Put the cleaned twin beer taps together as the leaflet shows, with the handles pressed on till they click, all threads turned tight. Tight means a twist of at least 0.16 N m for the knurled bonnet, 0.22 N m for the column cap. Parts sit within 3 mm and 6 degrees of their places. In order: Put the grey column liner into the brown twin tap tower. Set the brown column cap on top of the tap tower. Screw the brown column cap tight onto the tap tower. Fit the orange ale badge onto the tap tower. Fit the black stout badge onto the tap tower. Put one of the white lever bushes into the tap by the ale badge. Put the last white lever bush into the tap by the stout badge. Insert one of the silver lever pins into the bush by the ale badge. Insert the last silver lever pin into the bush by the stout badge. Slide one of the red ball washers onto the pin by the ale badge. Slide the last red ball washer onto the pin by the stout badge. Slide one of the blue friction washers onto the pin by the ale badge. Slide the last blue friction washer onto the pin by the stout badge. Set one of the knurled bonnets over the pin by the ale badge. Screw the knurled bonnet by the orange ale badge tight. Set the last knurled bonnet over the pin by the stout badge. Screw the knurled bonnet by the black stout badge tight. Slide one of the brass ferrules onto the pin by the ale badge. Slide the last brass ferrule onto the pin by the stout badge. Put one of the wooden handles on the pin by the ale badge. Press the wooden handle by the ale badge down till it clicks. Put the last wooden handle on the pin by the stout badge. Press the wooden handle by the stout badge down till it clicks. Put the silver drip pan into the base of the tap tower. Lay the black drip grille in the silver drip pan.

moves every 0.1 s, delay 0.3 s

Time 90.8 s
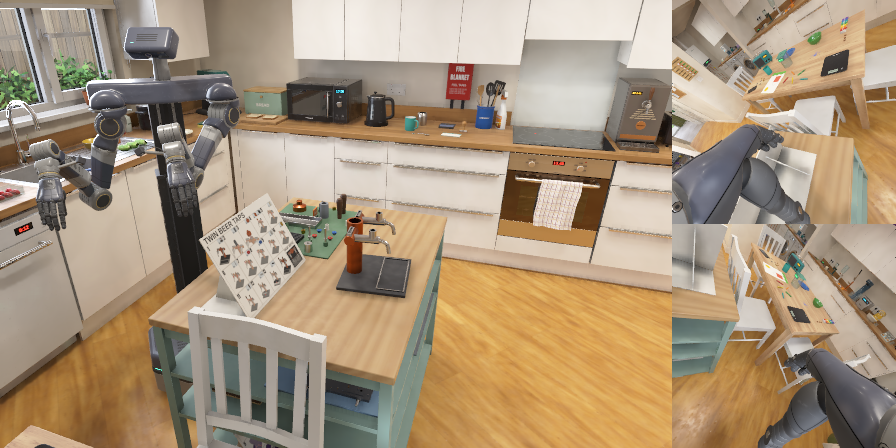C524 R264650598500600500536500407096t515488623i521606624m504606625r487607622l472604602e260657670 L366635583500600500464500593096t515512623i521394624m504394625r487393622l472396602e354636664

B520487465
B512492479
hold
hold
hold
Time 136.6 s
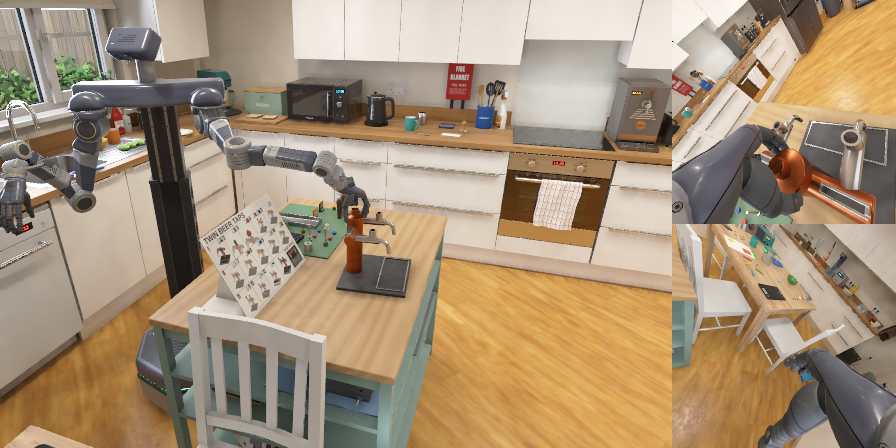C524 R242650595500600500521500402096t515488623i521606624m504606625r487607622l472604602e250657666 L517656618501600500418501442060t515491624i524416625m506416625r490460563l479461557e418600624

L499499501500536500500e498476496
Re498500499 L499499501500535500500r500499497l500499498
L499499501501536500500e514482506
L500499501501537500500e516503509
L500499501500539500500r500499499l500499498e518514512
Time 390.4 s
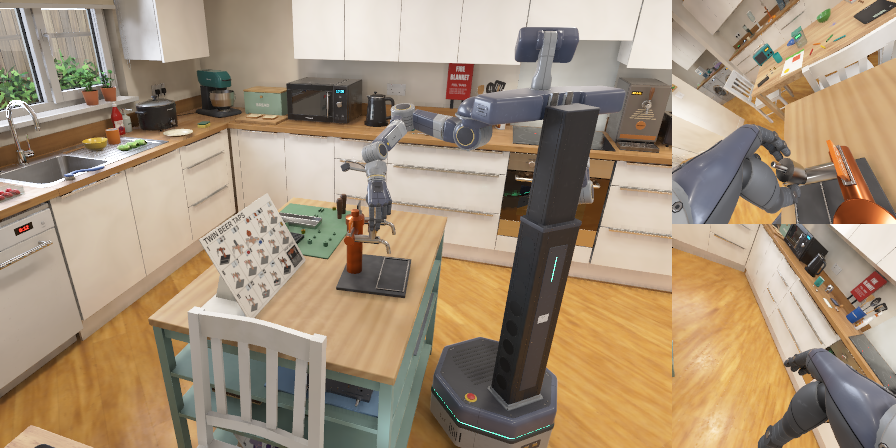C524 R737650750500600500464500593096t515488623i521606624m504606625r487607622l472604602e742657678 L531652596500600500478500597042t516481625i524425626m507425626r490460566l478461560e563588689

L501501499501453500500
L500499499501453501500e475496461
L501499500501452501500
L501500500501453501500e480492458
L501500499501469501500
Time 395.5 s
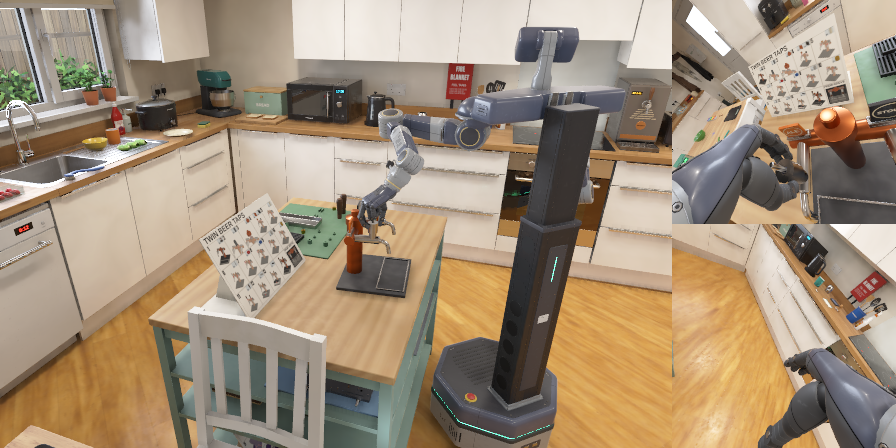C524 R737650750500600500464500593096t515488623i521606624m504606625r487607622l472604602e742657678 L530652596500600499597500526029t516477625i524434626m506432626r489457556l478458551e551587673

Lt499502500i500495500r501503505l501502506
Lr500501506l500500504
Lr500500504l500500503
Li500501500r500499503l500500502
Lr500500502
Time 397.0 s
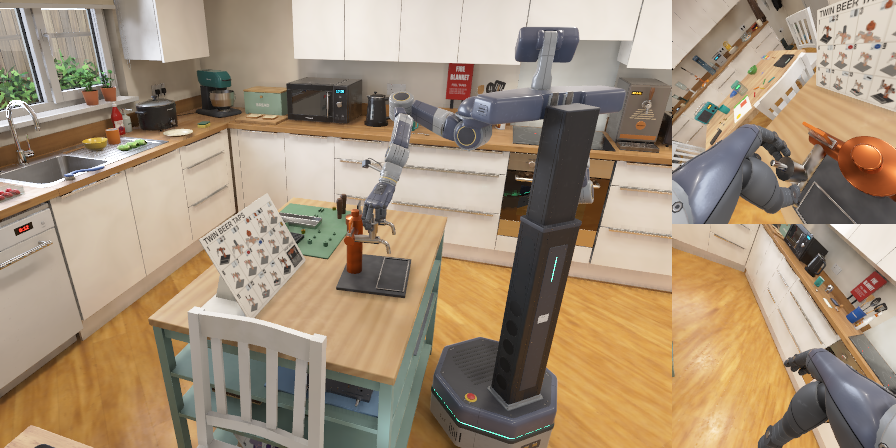C524 R737650750500600500464500593096t515488623i521606624m504606625r487607622l472604602e741657678 L531653596501600500549499587041t515482625i523425626m506425626r490460566l478461559e562571686

L501499499500467500500
L502499498499465500500
L502500498500460500500e490527491
L501500498500454500500
L500500498500452500500e476511472
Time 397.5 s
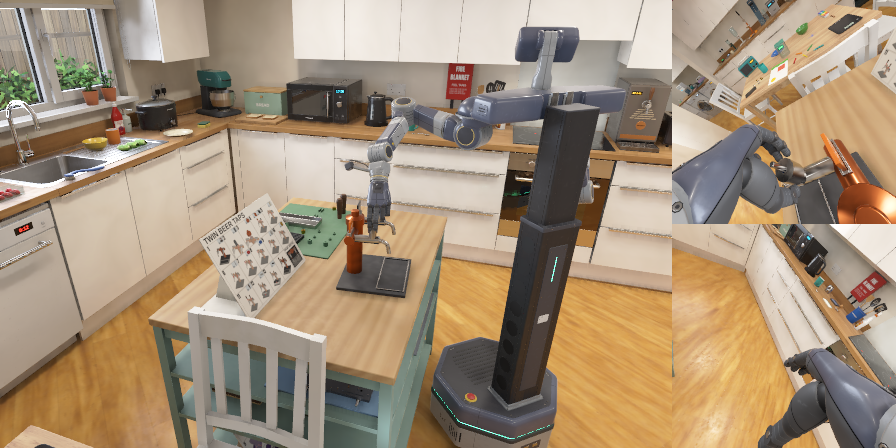C524 R737650750500600500464500593096t515488623i521606624m504606625r487607622l472604602e741656678 L531652596500600500496500600041t515482625i523425626m506425626r490460566l478461559e564586690

L500500499500453500500
L501500499501453501500e474500463
L501500499501452501500e476495461
L501499500501452501500
L501499500501457500500e483493462
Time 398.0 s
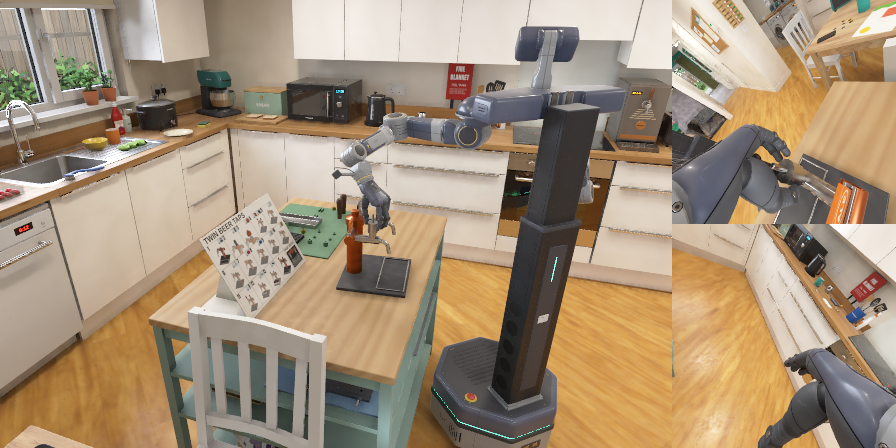C524 R737650749500600500464500593096t515488623i521606624m504606625r487607622l472604602e741656678 L531653596501600499422501562041t515482625i523425626m506425626r490460566l478461559e552592675

L501500499501475500500
L500500499501492501500
hold
L501499501
Lt500495500i500506500m501505500
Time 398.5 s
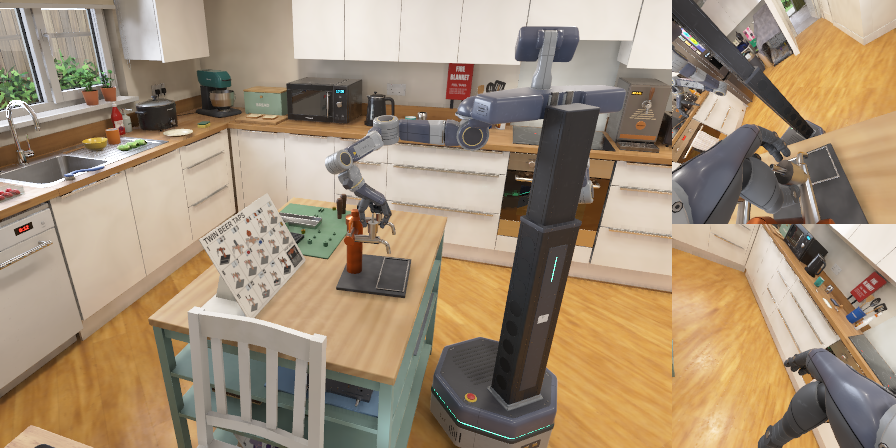C524 R737649749500600500464500593096t515488623i521606624m504606625r487607622l472604602e741656678 L531653595501600500400501499041t515482625i523425626m506425626r490460566l478461559e545590660

hold
Lt500495500i500506500m500506500
Lt500495500i500506500m500506500
Lt500500499i500506500m500506500
Lt500501500i500507500m500506500
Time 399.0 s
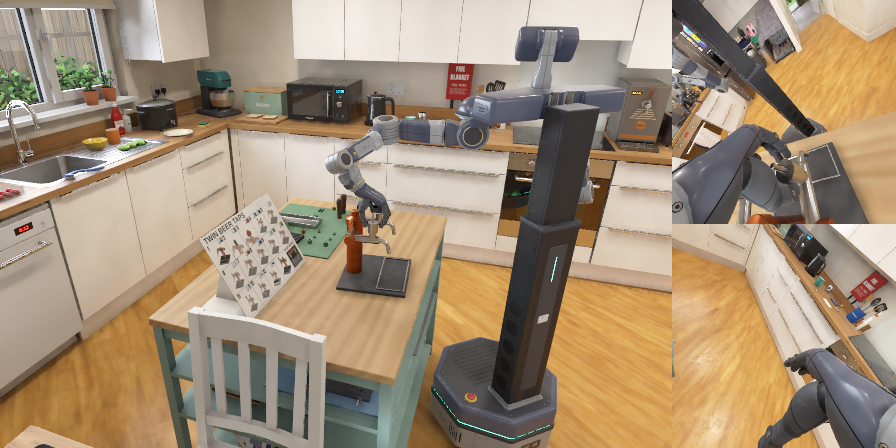C524 R737650750500600500464500593096t515488623i521606624m504606625r487607622l472604602e741656678 L531652596500600500400500499033t515478625i524431626m507429626r490460566l478461559e545589660

Lt500493499i500503499m500503499
Lt501483497i499506498m499505497r500499498l501499498
Lt502475494i499509497m499508496r500500497
Lt502476493i498510497m499510496l501500497
L501500499500505500500t502476493i498512496m500511496r500500497l501500498
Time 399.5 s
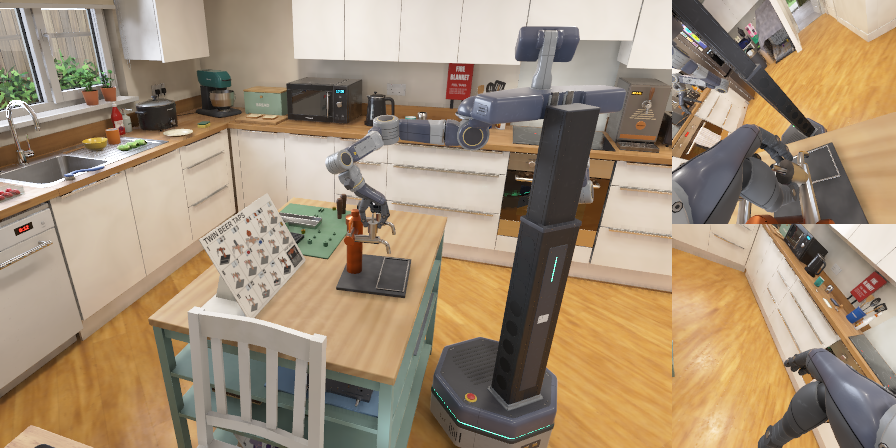C524 R737650750500600500464500593096t515488623i521606624m504606625r487607622l472604602e741656678 L531652596500600500400500498028t515478625i524435626m507434626r490460566l478461559e545589660

L501500499500522500500t502477493r500500497l500500498e508502520
L501500499500539500500r500500497l500500498
L501500500500546500500r500500497l500500498e520505540
L501500499500547500500
L501500499500547500500t501477493r500499497l500499498e526501538
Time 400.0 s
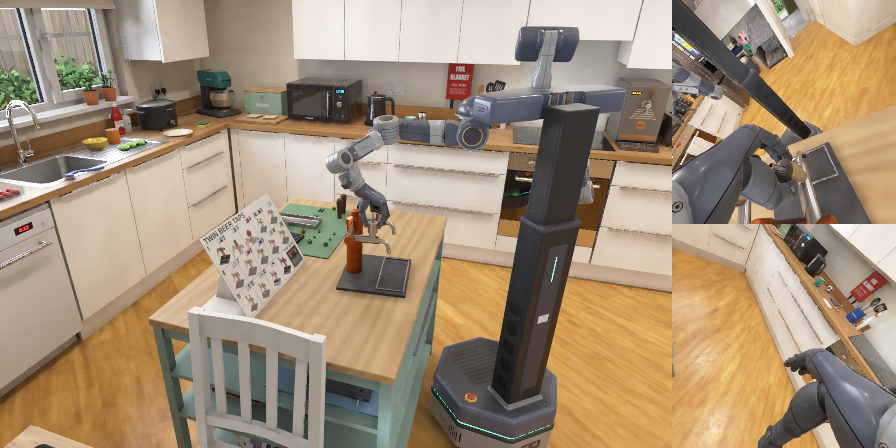C524 R737650749500600500464500593096t515488623i521606624m504606625r487607622l472604602e741656678 L531653596500600500402500521026t515475624i524435626m506434625r490460561l479460556e548591668

L501500499500547500500
L501500499500547500500e523489527
L501500500500546500500r500499498l500499498
L501500500500542500500e513472512
L501501500500538501500
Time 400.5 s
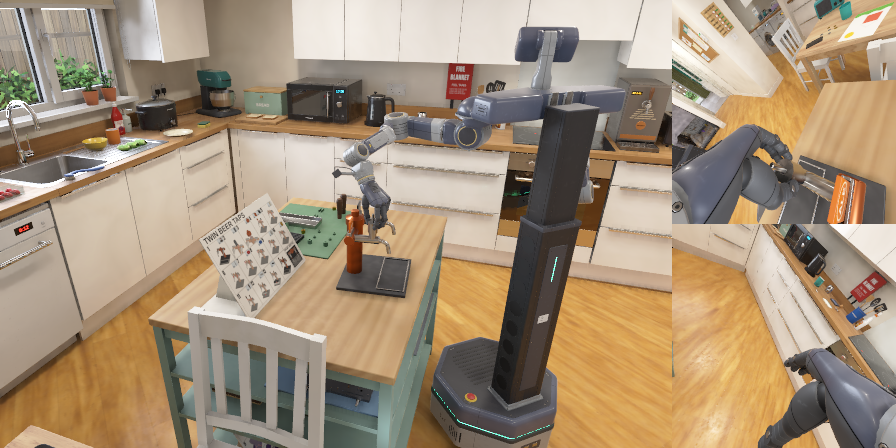C524 R737650750500600500464500593096t515488623i521606624m504606625r487607622l472604602e741656678 L530653596500600501456500590026t516475624i524435626m506434625r490459558l479460553e561589687

L501500500500533501500t500477493r499498499e498448488
L501500500500527500500
L501501500500523500500e495466482
L502501500501521500500e495493491
L502501499501523500500e494521503
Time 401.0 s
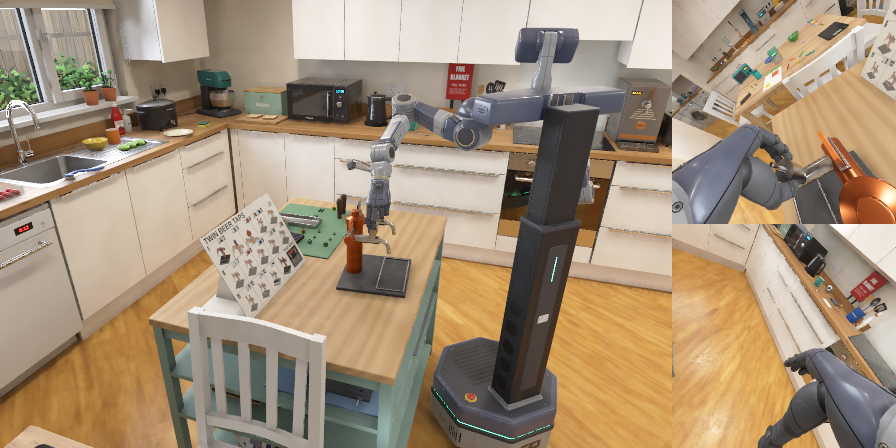C524 R737650750500600500464500593096t515488623i521606624m504606625r487607622l472604602e741656678 L530652596500600500527500596026t516475624i524434626m506433626r490458556l478459551e563567685

L502501499501530500500e491550508
L501500500500537500500
L501500500500542501500
L501500500501545501500
L501500499501533501500
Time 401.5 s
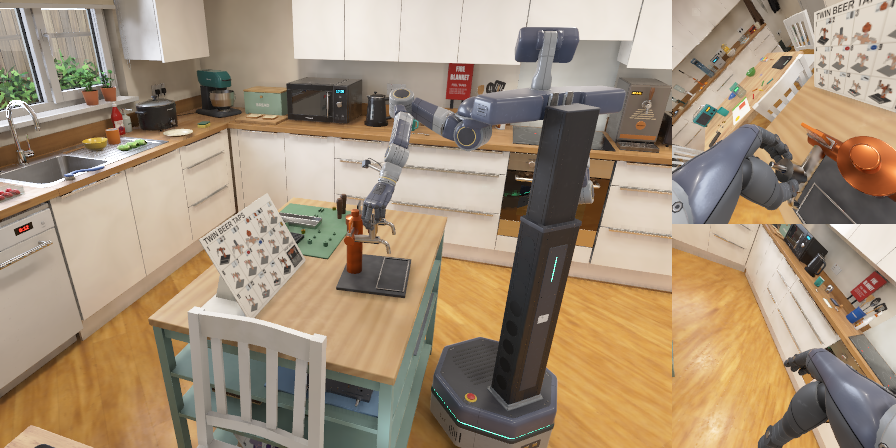C524 R737650750500600500464500593096t515488623i521606624m504606625r487607622l472604602e742657678 L530653596501600500570499572026t516474624i524434626m506433626r490457556l478459551e559579684

L501500499501515501500e490503485
hold
L500500499501500500500
hold
Lt500480495i499512497
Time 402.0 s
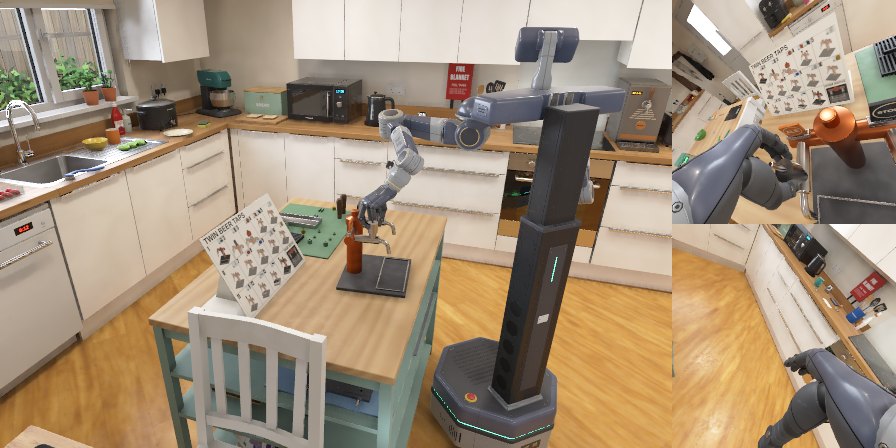C524 R737650749500600500464500593096t515488623i521606624m504606625r487607622l472604602e742657678 L530653596500600499597500525026t516475624i524434626m506433626r490457556l478459551e551587673

Lt500491498i499505499m500505498
Lt500501500i500499500m500499500
Lt500501500i499498500m500498500
Lt500502500i500497500m500497500
Lt500503500i500496500m500496500
Lt500506500i500492500m500493500r500501502l500501502
Lm500495500r500502506l501502505
L501499500t500502500i500496500r500501505l500501504
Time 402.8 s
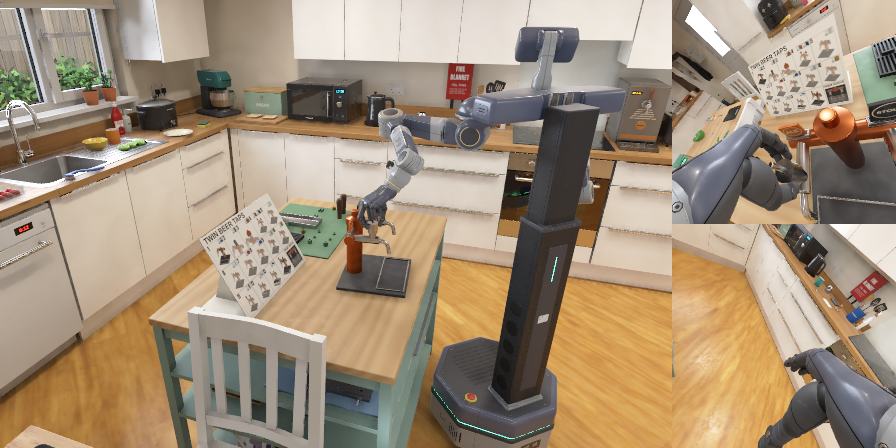C524 R737650750500600500464500593096t515488623i521606624m504606625r487607622l472604602e742657678 L530653596500600500597500526031t515478625i524432626m506431626r490457556l478459551e551586673

Lr500501503
Lr500500502l500500502
Lr500500502
L501500498r500500502
L501500498500485499500r500500502l501500502
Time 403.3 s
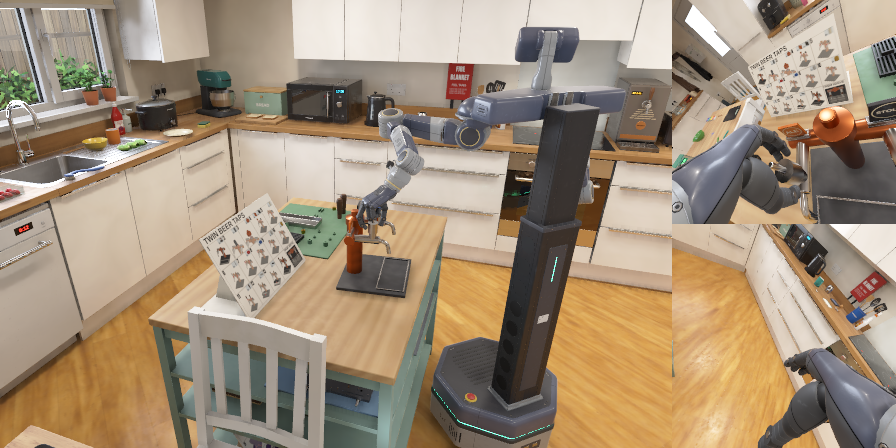C524 R737650750500600500464500593096t515488623i521606624m504606625r487607622l472604602e742657678 L530653596500600500597500526042t515482625i524425626m507425626r490459561l478460556e551586673

L501500498500464499500r500500502e522486532
L501500500500458500500r500500502
L502499500500463500500l500500501e520473521
L501499499499467500500r500501501e515464509
L500500498499469500500r500501501
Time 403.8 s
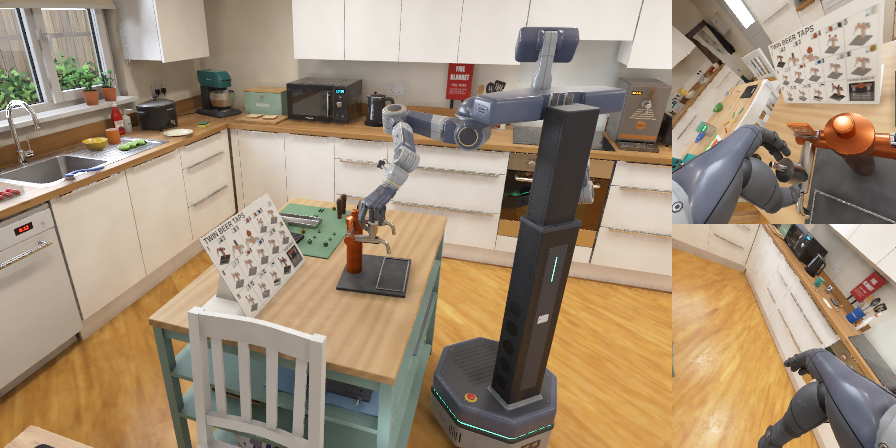C524 R737650750500600500464500593096t515488623i521606624m504606625r487607622l472604602e742657678 L531653596501600501578499563042t515482625i524425626m507425626r490459564l479460558e558582683

L499500498500473500500l501501501
L499499499500475500500e508512512
L500499499499475500500e509539518
L501500499499472499500e508558516
L501499499500465500500e504566504
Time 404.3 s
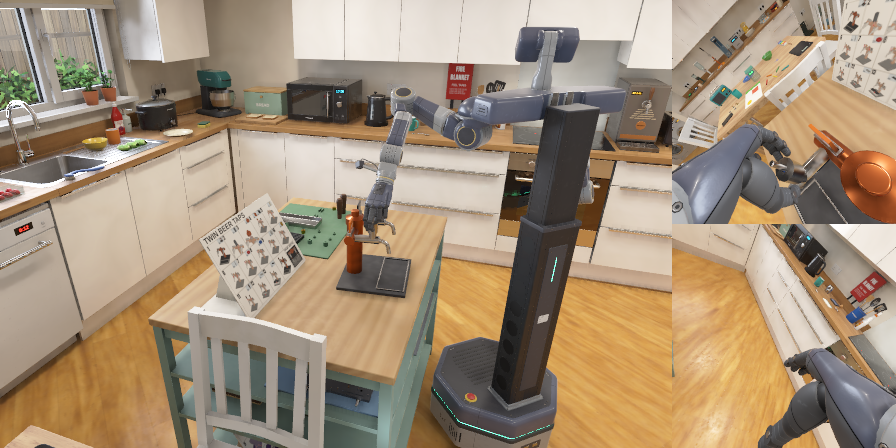C524 R737650749500600500464500593096t515488623i521606624m504606625r487607622l472604602e742657678 L530653596500600501533499594042t515482625i524425626m507425626r490460566l479461560e563572688

L501499498500458500500
L501500498500454500500
L501501498501451501500
L501500499501449501500e472500467
L501500499501449500500e469490461
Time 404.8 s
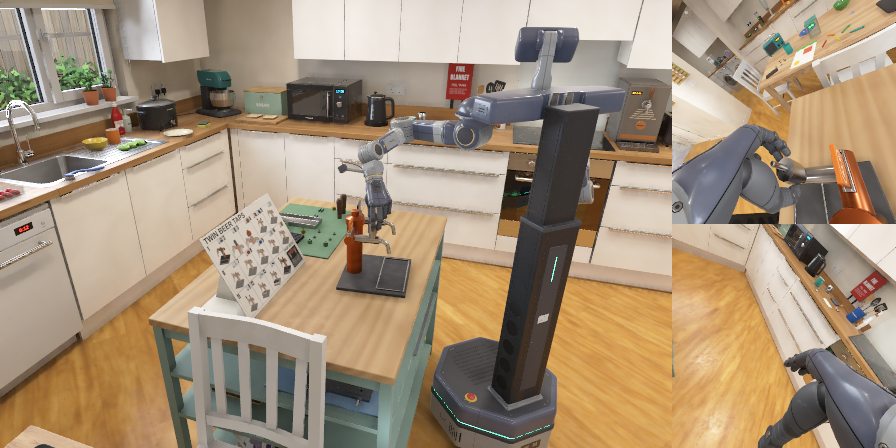C524 R737650750500600500464500593096t515488623i521606624m504606625r487607622l472604602e742657678 L531652596501600500465500594042t515482625i524425626m507425626r490460566l479461560e563598688

L500500499501449500500e471484459
L500500499501449501500
L500499499501449501500e478484455
L501499500501453501500e482472458
L501499500501471501500e489474473
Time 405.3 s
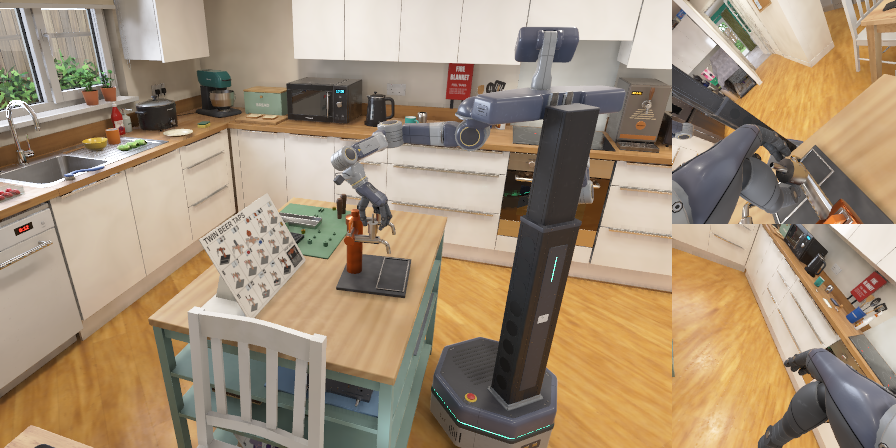C524 R737650750500600500464500593096t515488623i521606624m504606625r487607622l472604602e741657678 L531653596500600500403500524042t515482625i524425626m507425626r490460566l479461560e548595667

L501499500
hold
L500499500500500500500
hold
hold
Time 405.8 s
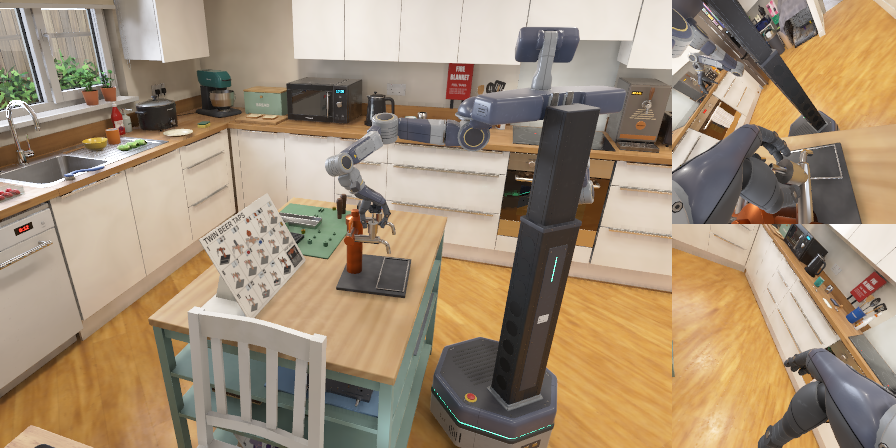C524 R737650749500600500464500593096t515488623i521606624m504606625r487607622l472604602e742657678 L531653596500600500402500479042t515482625i524425626m507425626r490460566l479461560e543587655

Lt500495500i500506500m500505500
Lt500494500i500507500m500506500
Li500507500
Lt500495500i500507500m500506500
Lt499500500i500507500m500506500
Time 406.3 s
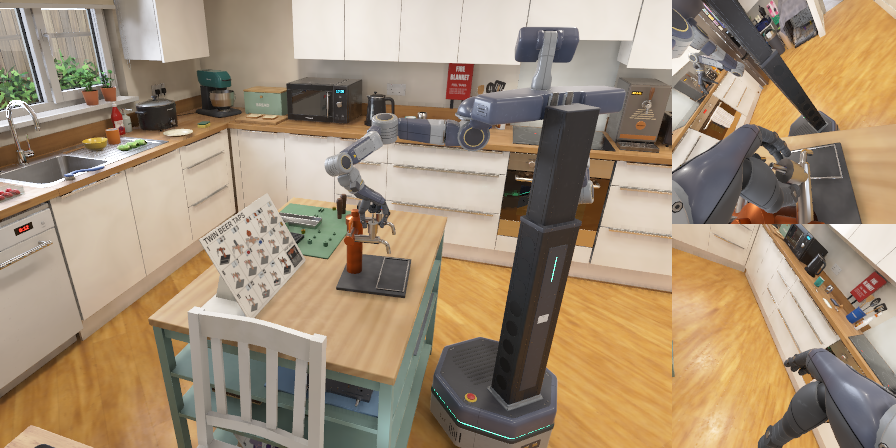C524 R737650749500600500464500593096t515488623i521606624m504606625r487607622l472604602e742657678 L531653596500600500402500479034t515478625i524429626m507429626r490460566l479461560e543587655

Li500502500m500506500
Lt500493498i499505498m500503498
Lt501481495i498508497m499506497r500499498l500499498
Lt502472492i498513496m499510495r500500497l501500497
Lt502472491i498514495m499511495
